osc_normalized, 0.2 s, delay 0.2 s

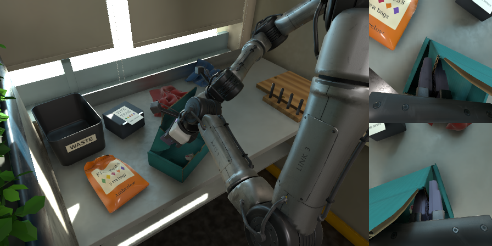R 418 33 148, 62 -4 -79, -16 -98 -8, 2. L 409 212 148, 61 10 -78, 26 -96 8, 2. Camera 46 661 683, 43 -64 -64, -83 -56 1

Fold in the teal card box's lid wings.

[-0.054, -0.008, -0.066, -0.017, -0.211, 0.042, 1.00, -0.053, 0.002, -0.063, 0.042, -0.215, -0.032, 1.00]
